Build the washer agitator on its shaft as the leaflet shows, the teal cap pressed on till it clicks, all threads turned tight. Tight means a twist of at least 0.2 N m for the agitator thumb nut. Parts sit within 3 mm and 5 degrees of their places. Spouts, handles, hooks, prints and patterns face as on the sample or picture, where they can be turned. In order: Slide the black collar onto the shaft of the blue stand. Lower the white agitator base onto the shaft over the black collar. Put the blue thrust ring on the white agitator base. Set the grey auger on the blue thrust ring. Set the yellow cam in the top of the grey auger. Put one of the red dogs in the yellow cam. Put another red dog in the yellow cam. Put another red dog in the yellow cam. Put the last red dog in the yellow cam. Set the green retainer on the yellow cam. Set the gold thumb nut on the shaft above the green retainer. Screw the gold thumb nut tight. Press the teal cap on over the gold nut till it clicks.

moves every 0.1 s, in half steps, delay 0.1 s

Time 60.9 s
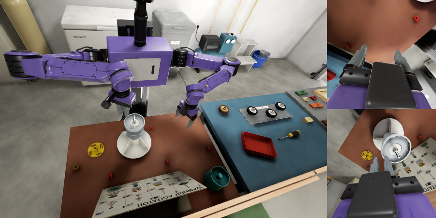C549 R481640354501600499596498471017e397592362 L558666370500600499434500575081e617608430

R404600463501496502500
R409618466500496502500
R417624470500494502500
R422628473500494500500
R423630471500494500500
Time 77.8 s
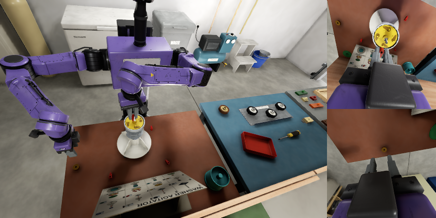C549 R433666318500600500527500404034e374611377 L491633346501600500593499536014e561598386

L484560506
L496562501500504500500e506544491
L500546500e506536493
hold
hold
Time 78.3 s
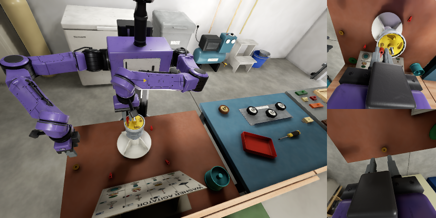C549 R433666318500600500527500404034e374611377 L486642348500600500596500527014e560605384

L500504502
hold
hold
hold
hold
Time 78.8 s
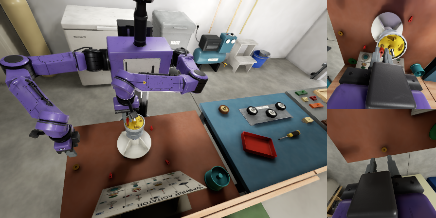C549 R433666318500600500527500404034e374611377 L486644348500600500596500527014e560606384

L501508502500498500500
L501518502
L503524503
L501524502
L502518500
hold
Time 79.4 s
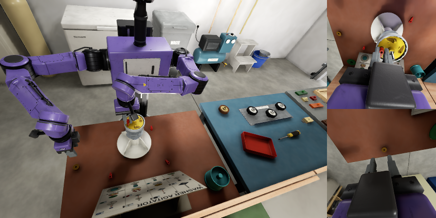C549 R433666318500600500527500404034e374611377 L486647348500600500596500528014e561608384

hold
hold
hold
L500500500500500500503
hold
hold
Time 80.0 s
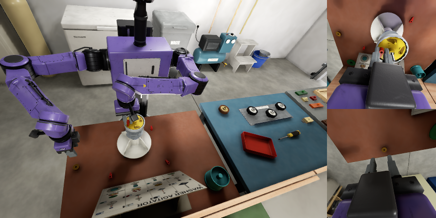C549 R433666318500600500527500404034e374611377 L486648348500600500596500528015e561608384

hold
L500472502
L502444499500498500500e493468504
L510430482500494500500
L522438460500490500500
L540476427500482500500
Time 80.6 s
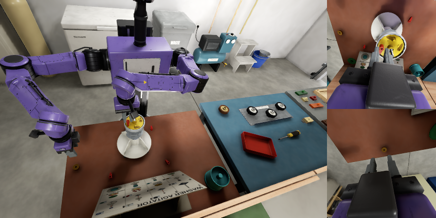C549 R433666318500600500527500404034e374611377 L486642348500600500596500529017e560605384

L558516405500476500500
L575554401500472500500e512542493
L587578412500470500500e528556494
L597596437500468500500e553568500
L604608461500468500500e568568506
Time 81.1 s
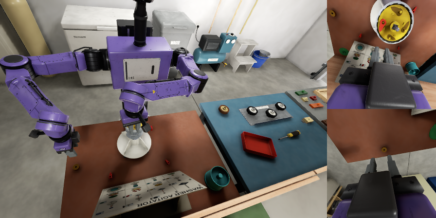C549 R433666318500600500527500404034e374611377 L497644332500600500590500543017e560607384

L606612480498470500500e585570516
L608616489498470500500e583570522
L607616493500470500500
L606616495500470500500
L606616497500470500500
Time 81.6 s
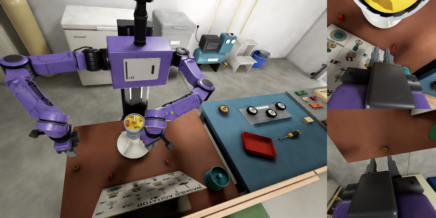C549 R433666318500600500527500404034e374610377 L517666327500600500579500561017e575620387

L606616497500472500500e561564537
L601614498500472500500e553562537
L593610498500474500500e543556535
L568596498500480500500e525548524
L544580498
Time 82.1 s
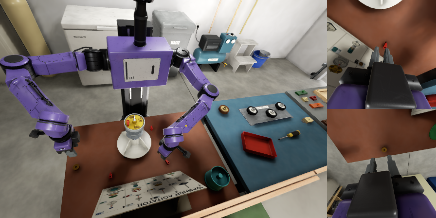C549 R433666318500600500527500404034e374611377 L537688326500600500566500575017e587632393

L521552499
L508528500
L502512500
hold
hold
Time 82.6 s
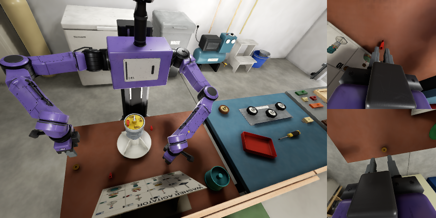C549 R433666318500600500527500404034e374611377 L543699325500600500562500578017e588637396

hold
hold
L500516500500500500512
L500530502500502500500
L500542502
L500544502
